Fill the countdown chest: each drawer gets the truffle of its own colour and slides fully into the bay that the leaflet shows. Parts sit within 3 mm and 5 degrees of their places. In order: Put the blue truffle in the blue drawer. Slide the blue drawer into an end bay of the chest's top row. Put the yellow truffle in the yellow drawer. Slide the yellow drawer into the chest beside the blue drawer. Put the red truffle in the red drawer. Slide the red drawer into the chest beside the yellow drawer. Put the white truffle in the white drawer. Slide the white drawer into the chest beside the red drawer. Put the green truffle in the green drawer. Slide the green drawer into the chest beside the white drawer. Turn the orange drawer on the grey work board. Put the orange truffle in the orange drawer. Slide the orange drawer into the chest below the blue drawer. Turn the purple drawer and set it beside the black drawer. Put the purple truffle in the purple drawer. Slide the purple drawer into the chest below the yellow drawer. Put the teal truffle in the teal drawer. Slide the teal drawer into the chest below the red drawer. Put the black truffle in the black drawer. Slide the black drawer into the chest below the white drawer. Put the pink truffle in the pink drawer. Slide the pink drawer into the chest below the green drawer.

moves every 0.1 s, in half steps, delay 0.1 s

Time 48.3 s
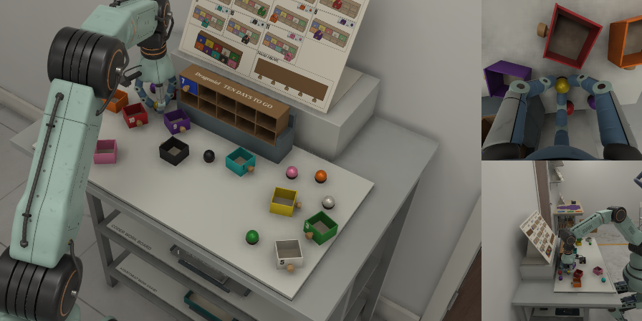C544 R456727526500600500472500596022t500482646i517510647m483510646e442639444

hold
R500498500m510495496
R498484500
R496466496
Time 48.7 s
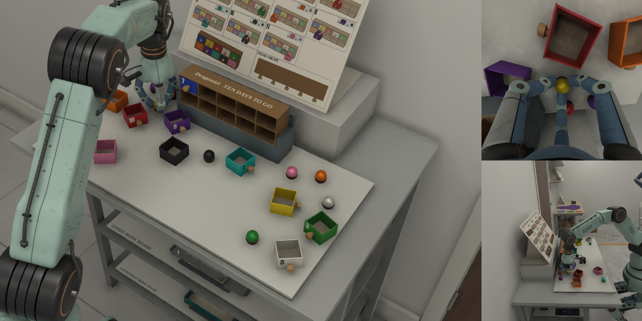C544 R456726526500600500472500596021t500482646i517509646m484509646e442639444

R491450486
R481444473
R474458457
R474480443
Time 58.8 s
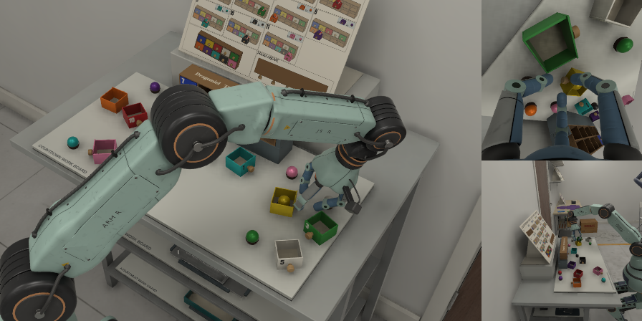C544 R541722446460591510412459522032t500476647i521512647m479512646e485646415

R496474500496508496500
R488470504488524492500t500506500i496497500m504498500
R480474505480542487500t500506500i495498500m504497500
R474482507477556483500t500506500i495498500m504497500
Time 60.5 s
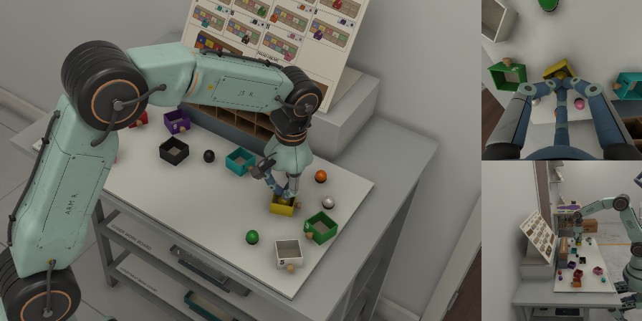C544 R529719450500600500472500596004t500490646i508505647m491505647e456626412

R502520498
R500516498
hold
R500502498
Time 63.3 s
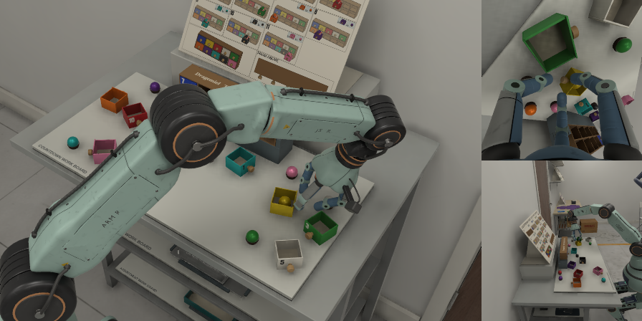C544 R541721446460591510411459522033t500475647i521512647m479512647e484646415

hold
hold
R496512502t500505500i495497500m505497500
R490524504
R490524502t500505500i495497500m505497500
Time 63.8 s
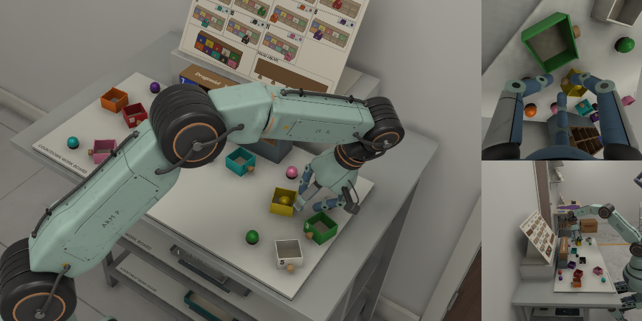C544 R540723446461591510411459523028t500478647i519511647m481511647e484646415

R494516502t500505500i494497499m505497499
R496510502t500505500i494497499m505497499
Rt500505500m505497500
Rt500504500i498499500
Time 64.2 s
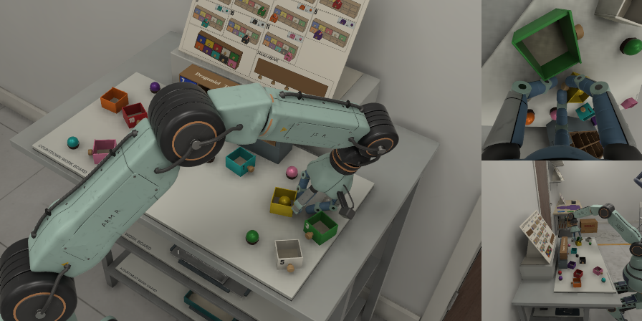C544 R539726447461591510411459523015t500484646i513507647m486508646e484646415

Rt500504500i500501500m499501500
Rt500505500
Rt500504500
R498502500t500505500
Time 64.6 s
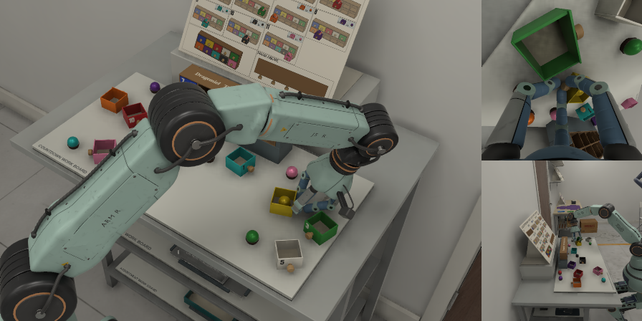C544 R539726447461591510411459523012t500490646i514508647m486508647e484646415

Rt500505500
Rt500503500i499499500m501500500
Rt500501499i495497498m505497498
Rt500503496i491495495m509495495
Rt500506496i489494494m512493494
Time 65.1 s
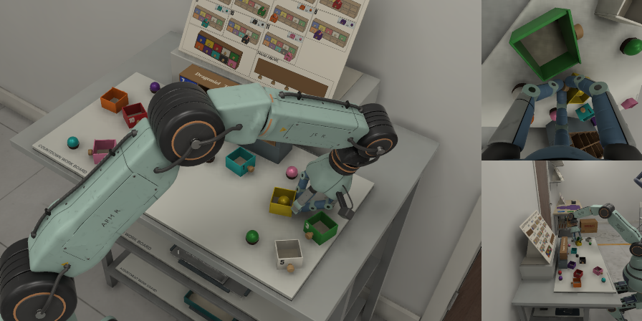C544 R539727447461591510411459523007t500495646i513507647m486507646e484645415

Rt500505497
R502498500m510496495
hold
R500496500
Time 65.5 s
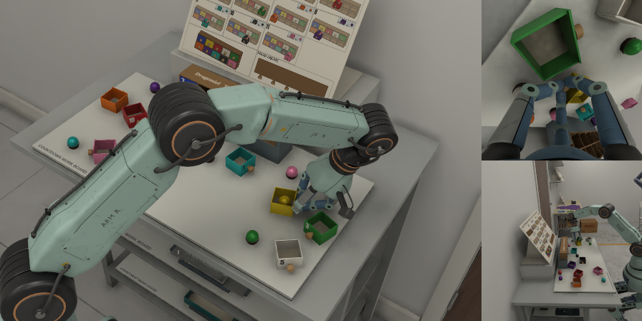C544 R539726447461591510411459523005t500496645i512506646m487506646e484645415

R498490500
R498478500
R496466502502502500500
R486446509502512500500
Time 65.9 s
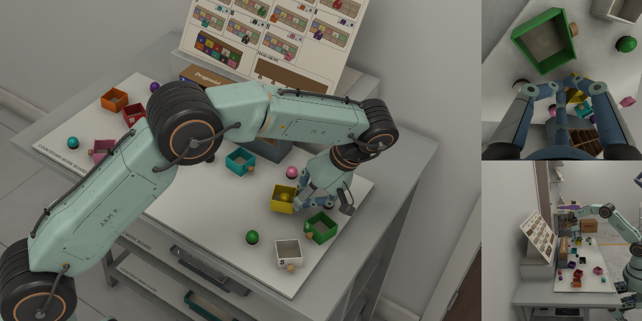C544 R539724447461591510411460523005t500496645i512506646m487506646e483645415

R471430517500524500500
R453438526500538502500
R439454536502550502500
R430472539502556502500
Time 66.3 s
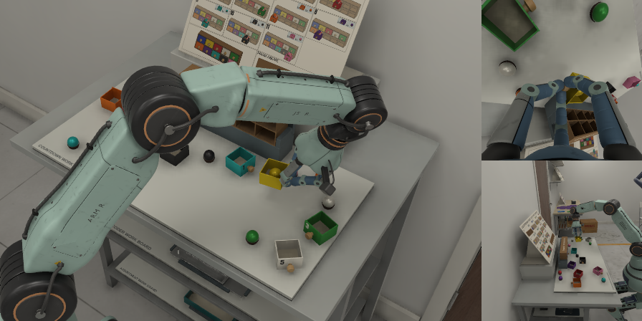C544 R531710452464591519419459542005t500496645i512506646m487506646e475637413

R428484541502558502500
R428492543502558502500
R426492543502560502500
R426492543502560502500
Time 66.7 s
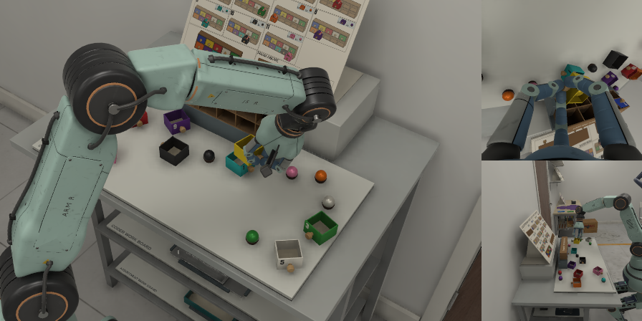C544 R515707461475591533445458572005t500496645i512506646m487506646e456625410

R426492543502560500500
R426494543502560500500
R424492543502560502500
R426492543502560502500i489497495m511497495
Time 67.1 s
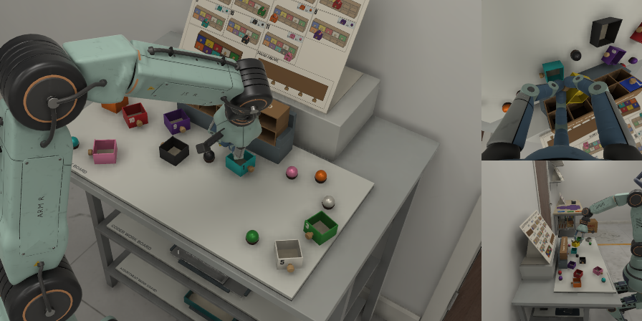C544 R499706471492591542483458589005t500496645i512506646m487506646e437618403

R428492543502560500500
R430494543502556500500
R434494543504554502500t500503498
R440494548504552502500
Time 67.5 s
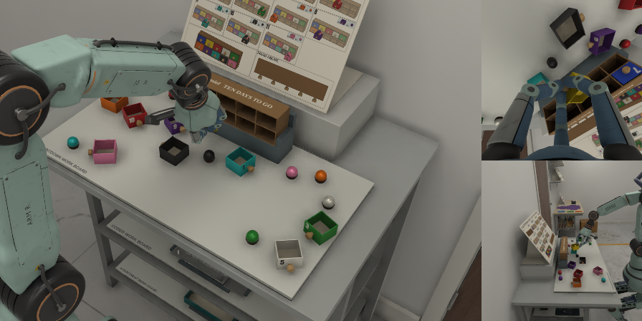C544 R484705480511590541522457588005t500496645i512506646m488506646e427615392

R446494554502550502500
R466494551502540502500
R490496540502524500500
R503500522502510500500
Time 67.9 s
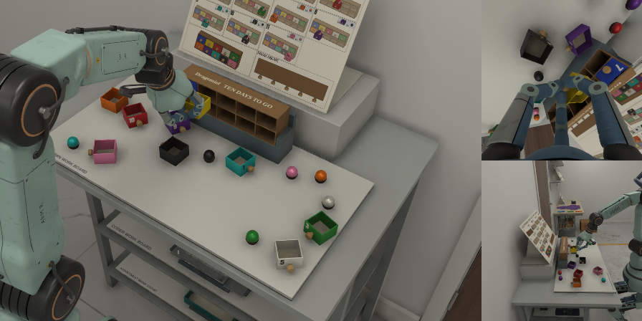C544 R475703491524590536549456576005t500496644i512506646m488506646e431616391

hold
hold
hold
R500500500
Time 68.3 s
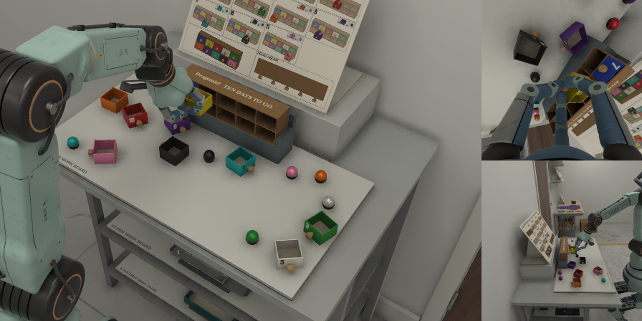C544 R476703493525590537550456574005t500496644i512506646m488506646e432616393

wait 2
R504500506t500503499
R510500512
R515502521498502502500
R521500529
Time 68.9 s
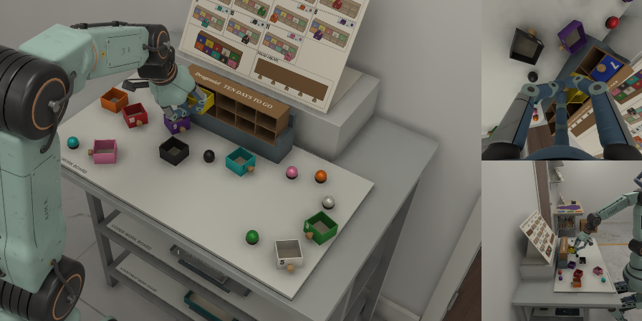C544 R477704494525590536551456574005t500496645i512506646m488506646e433616395

R525500535500500500500
R527500537
R521502531i489496494
R515502523
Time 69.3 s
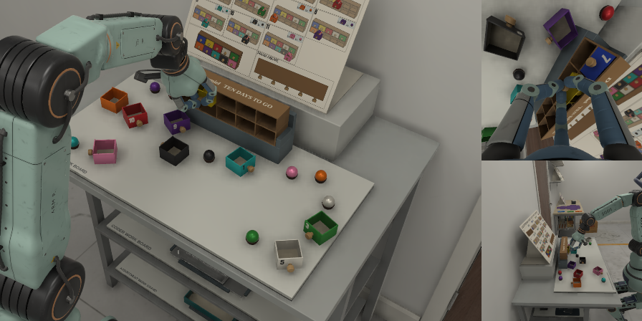C544 R482704502524590535551457574005t500496645i512506646m488506646e436618403

R508502512
hold
hold
hold
Rt500501499i494498497m506498497
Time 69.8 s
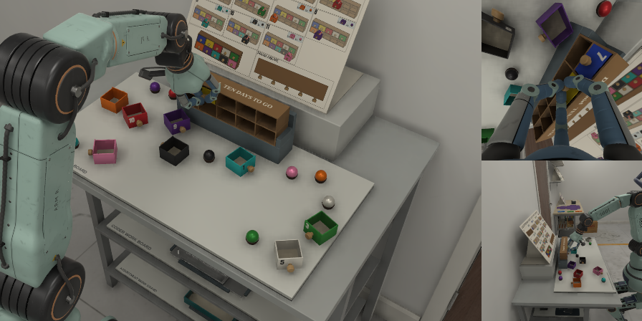C544 R484704504525590536551457574005t500496645i512506646m488506646e437619406

Rt500501500i499500500m501500500
Rt500498500i502501500m498501500
Rt500496500i503502500m497502500
Rt500487501i506504500m494504500
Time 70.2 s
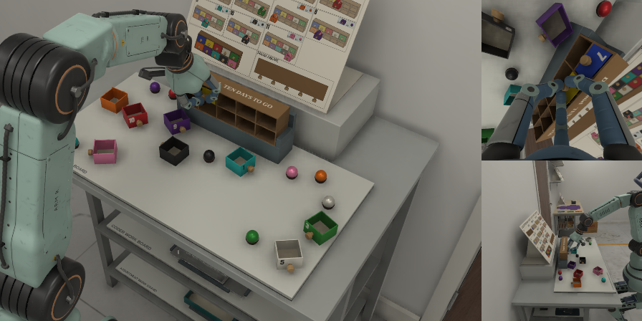C544 R484704504525590536551457574007t500495645i513506646m486507646e437619406

Rt500488501i506504500m494504500
Rt500491501i502502500m498502500
Ri499501501m501500501
Rm502500501
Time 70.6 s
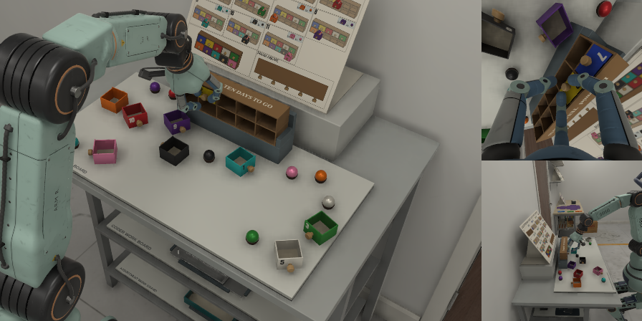C544 R483704504525590536551457574023t500481646i518509646m482510647e437619406

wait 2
Ri499501500
hold
R494496492t500492501i506505500m494504500
R483490475i508506500
R481480473t500494500i506504500
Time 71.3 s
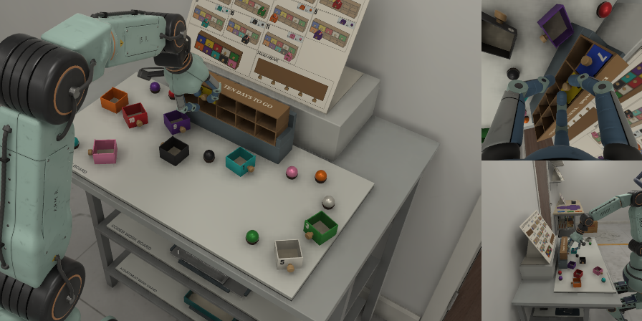C544 R483704504525590536551457574025t500479646i517511647m482510647e437618405

R491470486i502501500
R498448502
R497418514496500502500i500499500
R493412526494500502500
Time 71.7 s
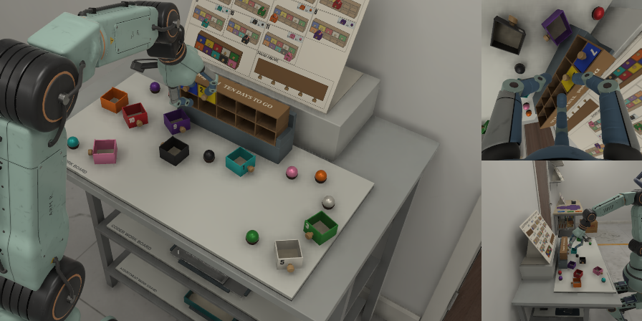C544 R481694501525590536551457574037t500473647i523514647m477513647e434617400

R490428544492498504500
R485460565488496506500
R482496587484496507500
R474520601480496507500
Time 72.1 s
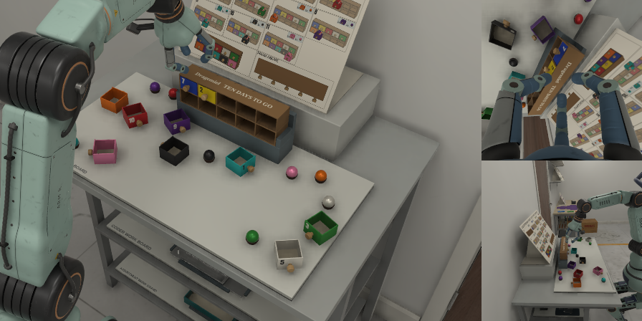C544 R478681509522593530551463578037t500473646i523513647m477513647e437619408

R464532603476494509500
R456540592476494509500
R455546574478494509500
R458564554482496507500
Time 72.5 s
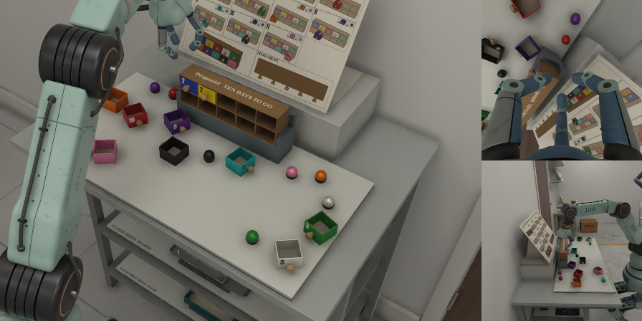C544 R469688532514598512549483585037t500473646i523513647m477513647e441633436

R468592539486496505500
R479610525490498504500
R489612514
R496594506
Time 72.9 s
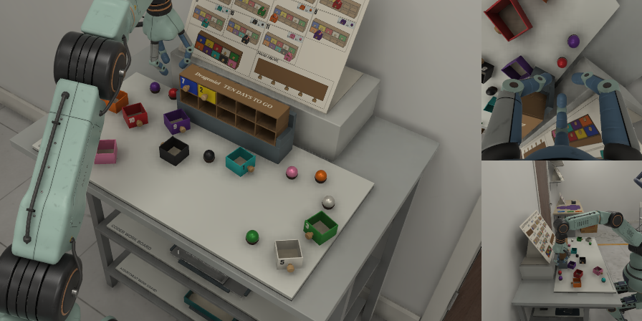C544 R463708539510599502548493587037t500473646i523513647m477513647e441646451

R500566502
R500536500
R500514500500498500500
hold
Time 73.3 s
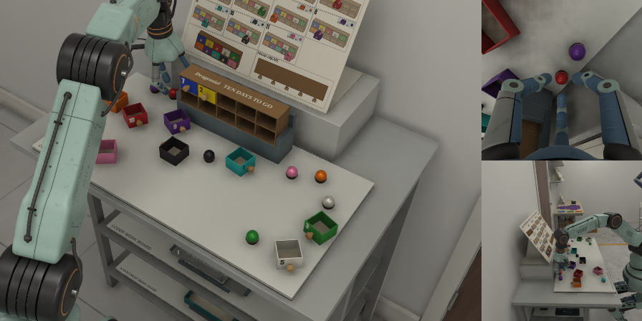C544 R463720539510599502548493587037t500473646i523513647m477513647e441647453

hold
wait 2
R502518500t500505500i495497500m505497500
R504532500
R504528500t500505500i495497500m505497500
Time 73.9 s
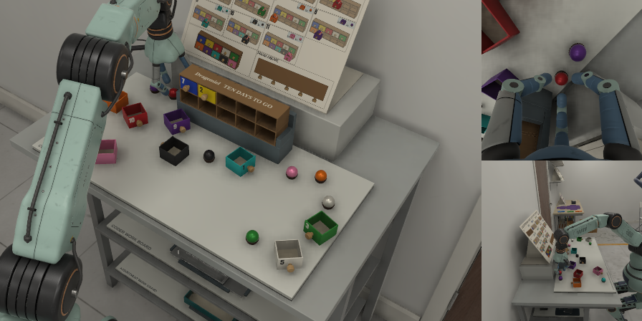C544 R463722539510599502547493588035t500474647i522513647m478513647e442647453

R502518500t500505500i495497500m505497500
Rt500505500i495497500m505497500
Rt500505500i495497500m505497500
Rt500502499i496498498m504498498
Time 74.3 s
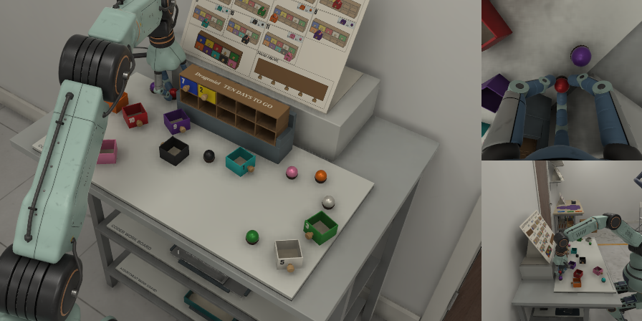C544 R463726539510599502547493588023t500481647i517510647m483510647e442648454

Rt500505497i492496495m508495495
Rt500508496i488493493m512493493
hold
Rt500505498i493496497m508496496
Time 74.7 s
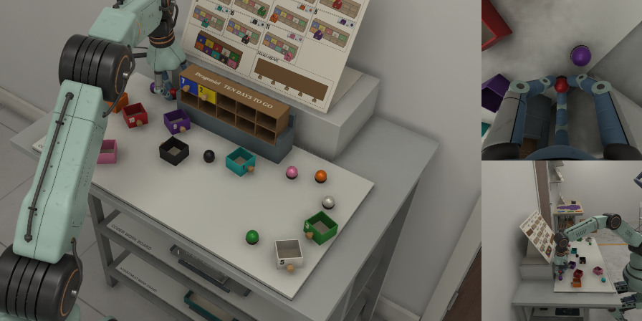C544 R463726539510599502547493588021t500481646i516509646m484509647e442648454

hold
R500498500
R500486500i492496496
R498470500
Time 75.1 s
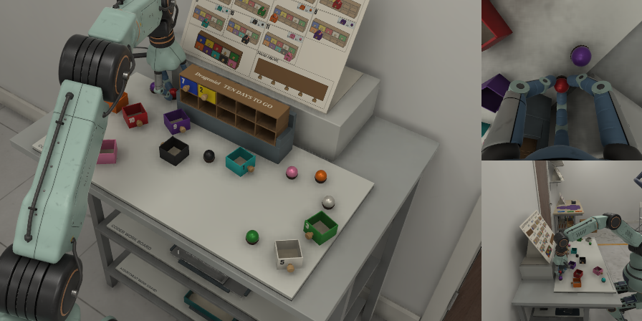C544 R463726539510599502547493588021t500481646i516509647m484509647e442648454

R490450496500502500500
R482442491500504500500
R471456483500504500500
R457480470500506500500
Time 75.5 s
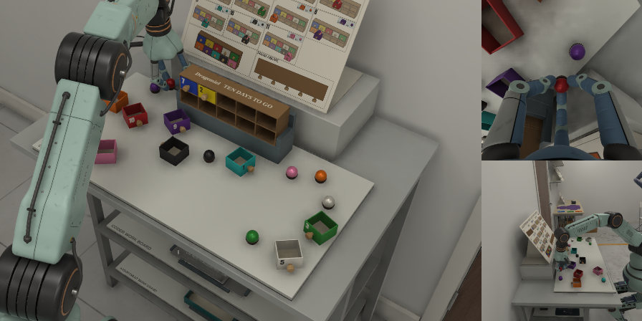C544 R461717538511599502549493587021t500481646i516509646m484509647e441646451

R444494448500508500500
R437500425500508502500
R439504419500506502500t500506497i492495496m509495495
R449510428498506502500t500507497i490495496m510494495
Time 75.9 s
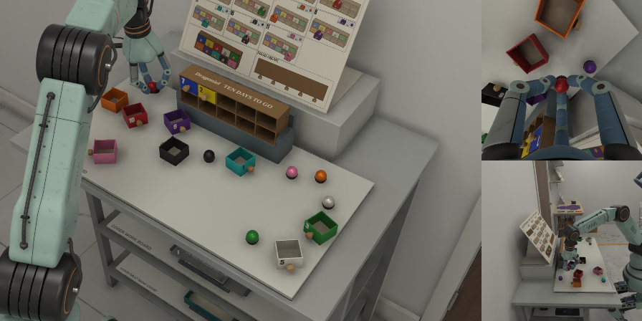C544 R450714527511599502553493584021t500481646i516509646m484509647e437635441

R468518453t500508496i489494495m511494494
R485522475
R494514492t500507497i491495496m509495496
R498504498t500505498i493496497m508496497
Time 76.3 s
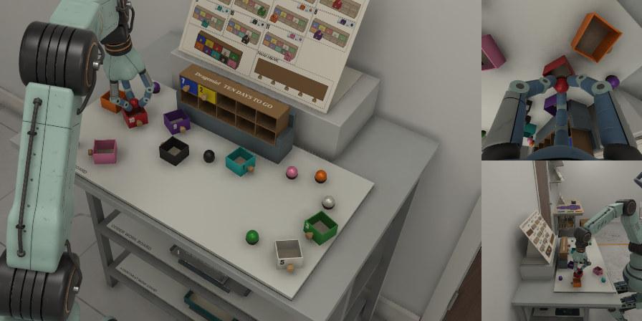C544 R443717516510599501555493583020t500482646i516509646m484509646e435629432

hold
R502500500m508496496
hold
hold
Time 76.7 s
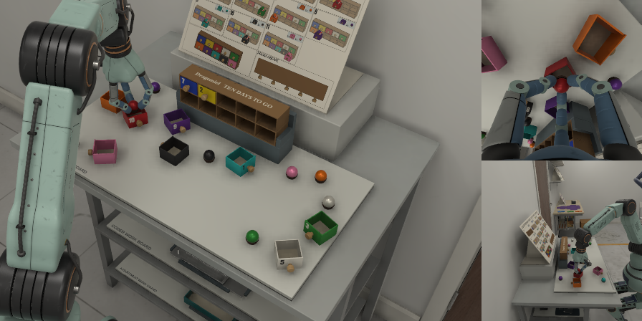C544 R442718516510599501555494583021t500481646i516509647m484509647e435629432

hold
R500506498
R502510496
hold
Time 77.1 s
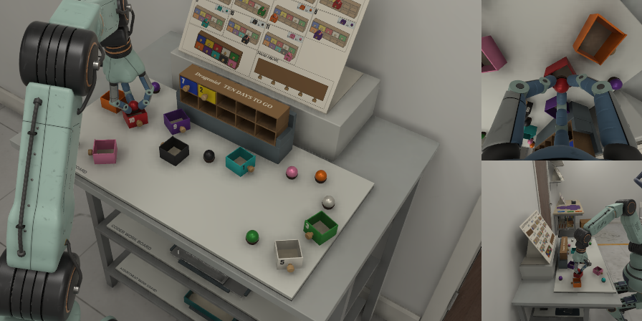C544 R442719515510599501555494583021t500481646i516509647m484509647e435629432

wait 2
Rt500503499i496498498m504498498
Rt500501500i499500500m501500500
Rt500498500i502501500m498501500
Rt500497500i503501500m497502500
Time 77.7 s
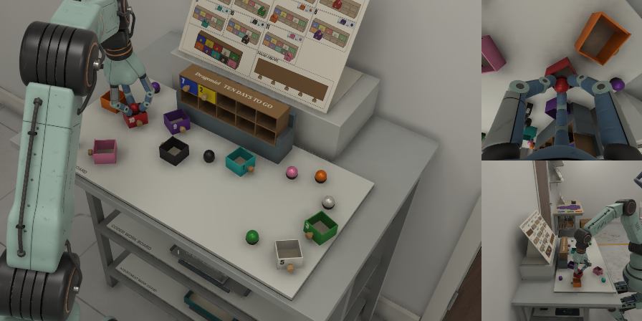C544 R443719515510599501555494583022t500481646i517509647m484510647e436629432

hold
Ri502501500m498501500
Rt500499500
Ri501501500
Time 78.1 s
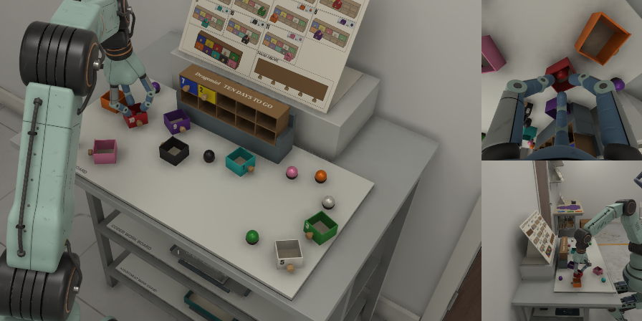C544 R443719515510599501555494583029t500478646i520511647m481511647e436629432

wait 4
R498494500500498500500t500504500i495497500m505497500
R498486500500494502500
R498486502498482504500t500504501i495497500m505497500
R496490502498472508500t500504500i495497499m505497499
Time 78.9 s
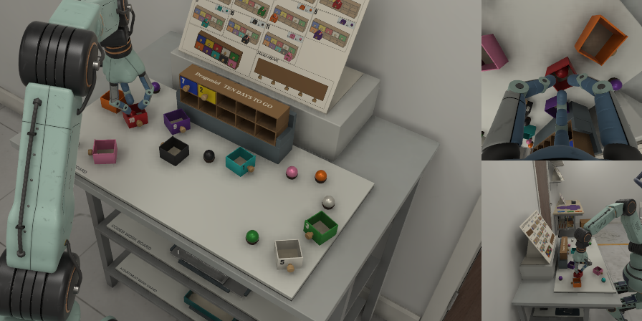C544 R442718515509600501554494584023t500480646i517510647m484510647e435629432

R494498502498464512500t500505500i495497500m505497500
R494506502498462512500t500506500i495498500m505497500
R496512502498472508500t500505500i496498500
R498512500498486504500t500502499i497499498m503498498
